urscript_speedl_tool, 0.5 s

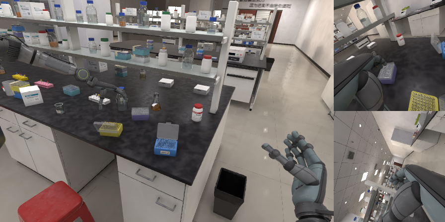R 341 305 409, -43 -38 82, 88 0 47, 108, tips 18 -8 148, 25 119 149, 5 119 149, -15 119 145, -33 119 125. L -305 502 1008, 24 97 -8, -80 16 -58, 114, tips 17 27 137, 25 -139 139, 4 -140 139, -15 -140 135, -34 -137 112. Camera 669, 2 47 88, 100 -4 0

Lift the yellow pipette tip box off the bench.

speedl(in_tool([0.000, 0.000, 0.000, 0.00, 0.00, 0.00]), a=5) # right
rq_move(12) # right
set_thumb([0.000, 0.000, 0.000]) # right
set_index([0.000, 0.000, 0.000]) # right
set_middle([0.000, 0.000, 0.000]) # right
set_ring([0.000, 0.000, 0.000]) # right
set_little([0.000, 0.000, 0.000]) # right
speedl(in_tool([0.042, 0.063, 0.018, -0.08, -0.10, 0.66]), a=5) # left
rq_move(0) # left
set_thumb([0.000, 0.000, 0.000]) # left
set_index([0.000, 0.000, 0.000]) # left
set_middle([0.000, 0.000, 0.000]) # left
set_ring([0.000, 0.000, 0.000]) # left
set_little([0.000, 0.000, 0.000]) # left
